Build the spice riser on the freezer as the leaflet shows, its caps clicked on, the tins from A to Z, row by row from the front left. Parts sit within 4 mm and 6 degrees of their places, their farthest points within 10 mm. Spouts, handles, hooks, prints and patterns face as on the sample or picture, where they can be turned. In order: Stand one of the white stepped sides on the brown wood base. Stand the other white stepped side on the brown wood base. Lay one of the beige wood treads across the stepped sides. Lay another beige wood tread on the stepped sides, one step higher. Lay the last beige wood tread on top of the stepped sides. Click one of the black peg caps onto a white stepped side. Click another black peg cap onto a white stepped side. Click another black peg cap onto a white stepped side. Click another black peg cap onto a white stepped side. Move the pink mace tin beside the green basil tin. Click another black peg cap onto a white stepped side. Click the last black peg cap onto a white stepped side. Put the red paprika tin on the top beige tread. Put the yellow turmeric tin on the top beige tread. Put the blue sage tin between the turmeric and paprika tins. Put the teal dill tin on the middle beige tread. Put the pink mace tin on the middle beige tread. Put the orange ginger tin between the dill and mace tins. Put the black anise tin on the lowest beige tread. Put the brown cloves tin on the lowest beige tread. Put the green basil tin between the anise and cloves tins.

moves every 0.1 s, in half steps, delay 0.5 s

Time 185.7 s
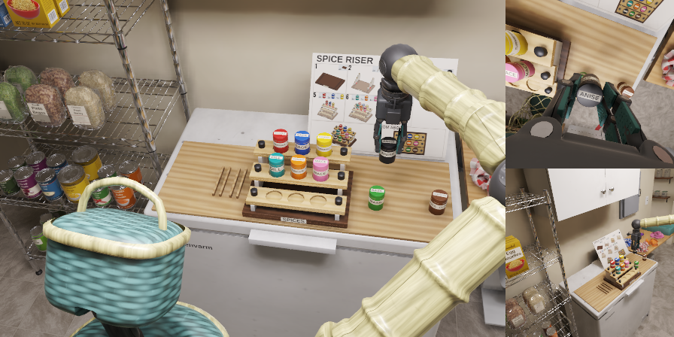C543 R563713490501600500597499476039e588639374

R392492493e454472520
R389496492e453474523
R390504494e452476527
R392514493e451478530
R398534493e452484533
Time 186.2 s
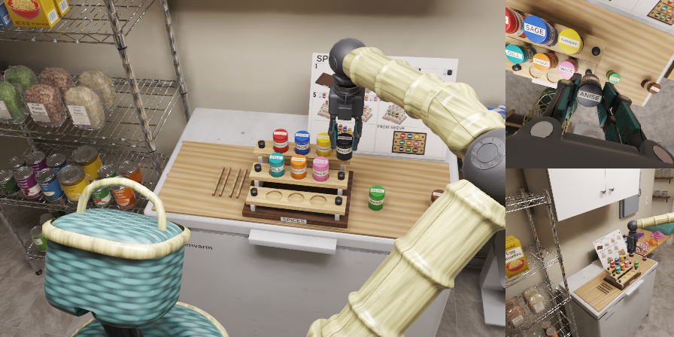C543 R534707489501600500597499476039e576629378

R409552493e456492538
R435574497e471502540
R463590498e485514541
R485590501e495518535
R498576501e500518530
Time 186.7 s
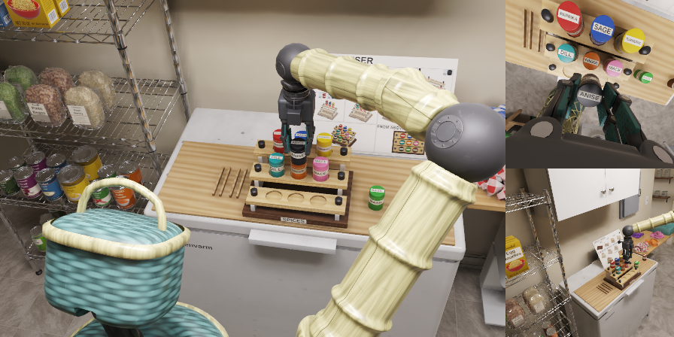C543 R505710487501600500597499476039e562623386

R500550500e502512518
R499530498e501508510
R500512500
hold
R500498500
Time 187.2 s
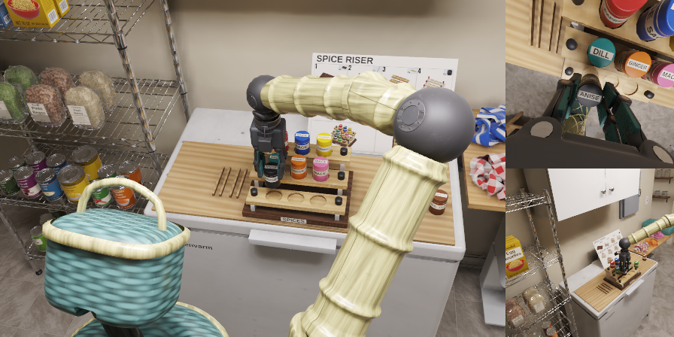C543 R495730486500600500597500476039e557625396

hold
hold
hold
R500500500
hold
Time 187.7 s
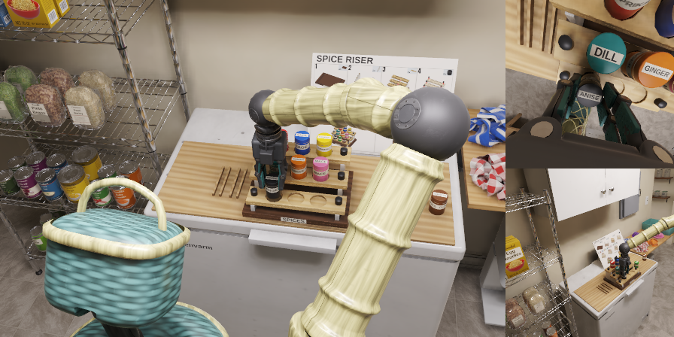C543 R496736486500600500597500476039e557626397

hold
R500500500
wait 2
R500502500
R500506500500502500500
R499508498
R499508498
R500508500
R500510500
R500510500
R497510499
R497506499
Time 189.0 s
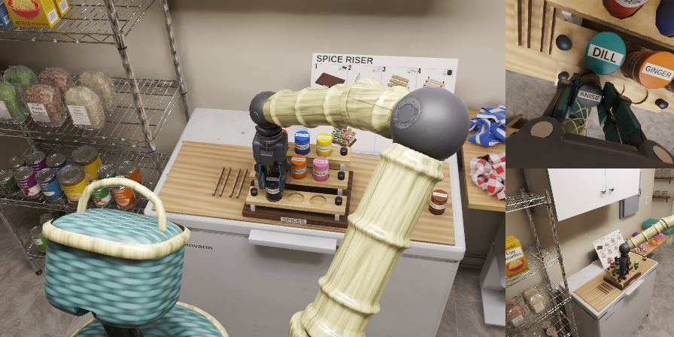C543 R496737486500600500597500475039e557626398

R500500500
hold
hold
hold
hold
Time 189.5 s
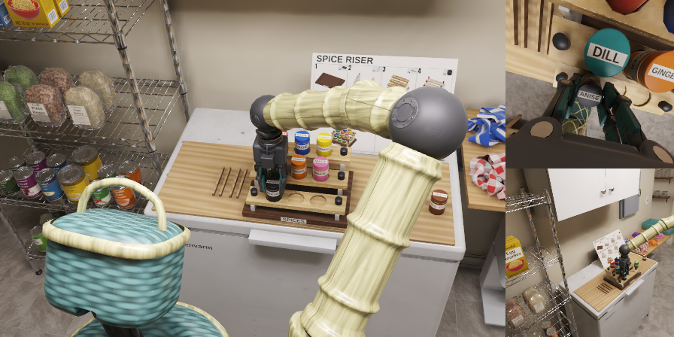C543 R496740486500600500597500475039e557627398

hold
R498500501500500500510
R498500501500500500507
hold
R499488498
R499472498
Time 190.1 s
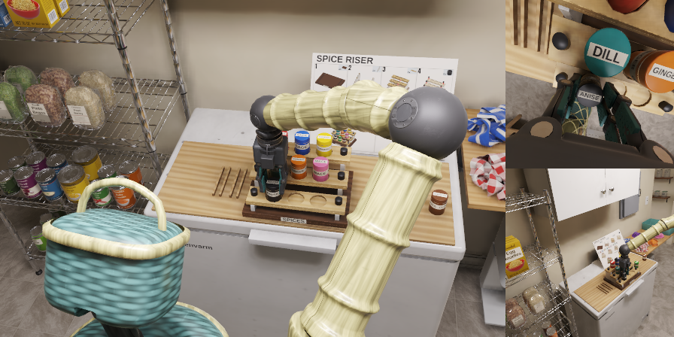C543 R496740486500600500597500475039e557627398

R504446499
R513422500500502500509e510484467
R537416496e525490457
R568430494500502500500e540498450
R590452492e550508449
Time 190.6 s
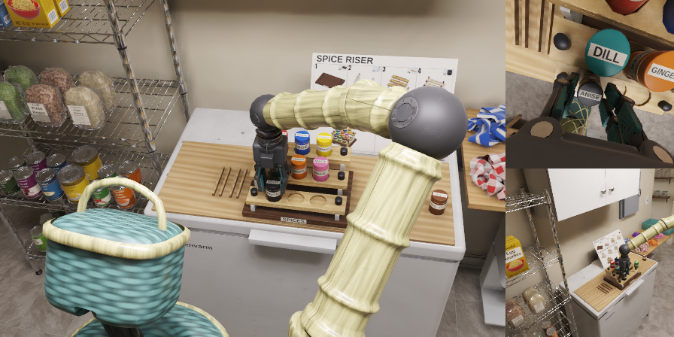C543 R496737486500600500597500475047e557626397

R602470490499504498500e555514451
R606486489497504499500e555520456
R607496491497504499500e553522458
R607506491499504498500e552526461
R607510491499504498500e550526462
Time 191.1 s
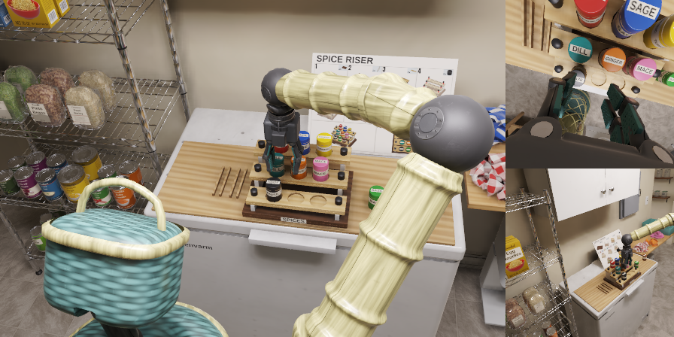C543 R509719485499600500597501474055e565624385

R609514490500504500500e549530464
R607518491500504500500e548532467
R606524489499504498500e544532468
R604524489501504497500e541532471
R603526492501504497500e540534474
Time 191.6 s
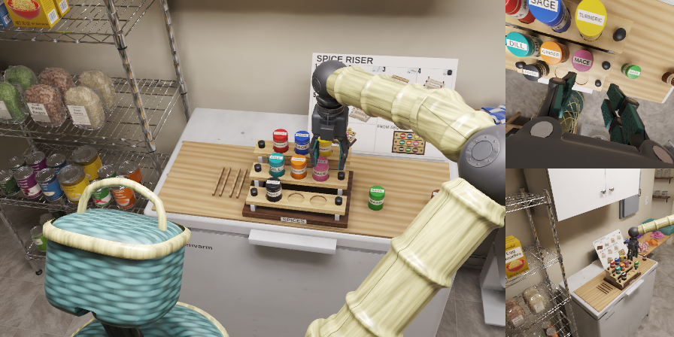C543 R538718482499600499595500470055e580631373

R602530490499504498500e536536477
R602534490499504498500e535538479
R600536491499504498500e534538482
R599538491e531536485
R597544492499504498500e530538488
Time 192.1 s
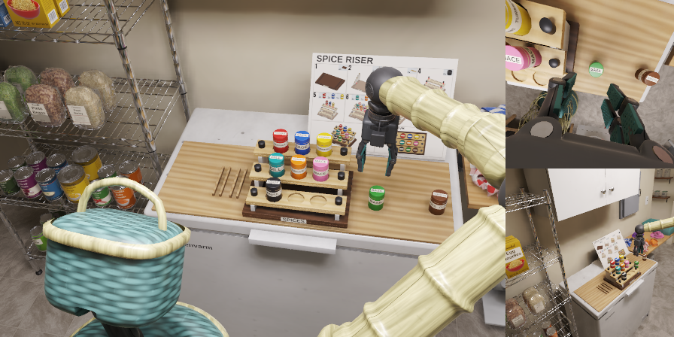C543 R570725479499600500594501466055e593641365

R585546494
R568544494
R543536496501502497500
R520526497
R506514500
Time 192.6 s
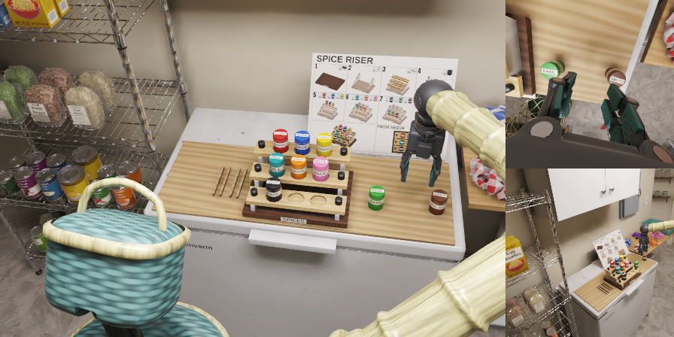C543 R597736476499600499593500463055e602651360

hold
hold
hold
hold
R499502498
